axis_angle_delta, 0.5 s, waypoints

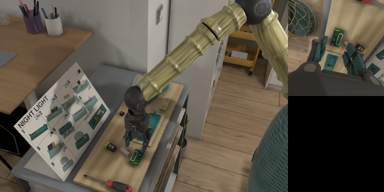R 605 223 124, 0 -1 -100, 97 23 0, 57. Camera 174 845 1026, 41 -63 -66, -84 -54 0

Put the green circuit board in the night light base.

position: 0.0 0.5 -2.6; rotation: 0.79 -0.36 -0.50 0.8; gripper: 5.4
